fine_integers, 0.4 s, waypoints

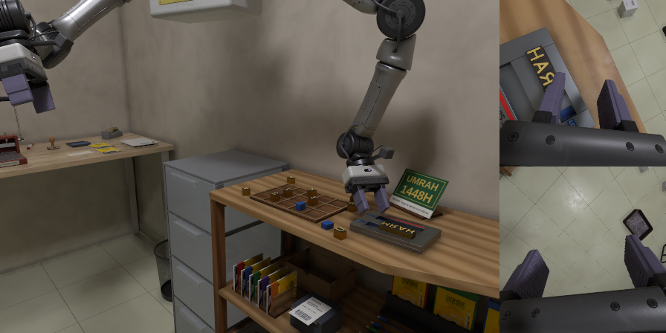R 517 -32 1203, 0 35 -94, 72 65 24, 94. L 50 545 942, 52 47 -72, 68 -74 0, 42. Camera 889 738 1260, -81 -53 -26, -55 84 0
51715,-3243,120258,-11587,-27283,-4930,9400,5023,54516,94168,-24996,-9741,-10178,4197

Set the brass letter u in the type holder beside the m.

51733,-3240,120270,-11602,-27280,-4933,9400,6933,51935,94170,-27846,-4035,-11319,4197
